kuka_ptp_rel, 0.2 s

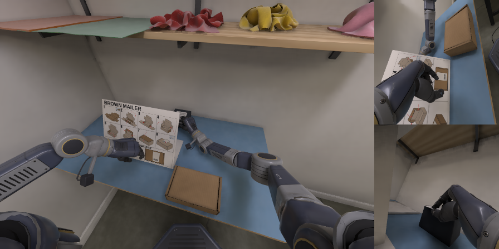R joints 12 53 -97 40 67 43 17, 684 55 878, 61 68 -40, 47 9 88, 0, tips 15 39 124, 17 51 125, 6 44 70, -10 40 62, -21 39 56. L joints 85 84 -94 121 97 -53 -45, 386 221 949, 23 8 -97, -31 95 1, 16, tips 15 -25 125, 15 -69 126, 6 -44 74, -10 -40 66, -21 -39 59. Torso joints 565. Base. Head 0 45. Camera 115 1 1428, 70 0 -71, 0 -100 0

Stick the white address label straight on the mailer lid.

R: SET_middle({middle_x 0.0, middle_y 0.1, middle_z -1.9})
R: SET_ring({ring_x 0.1, ring_y -0.1, ring_z -1.6})
L: GRIP(16.5)
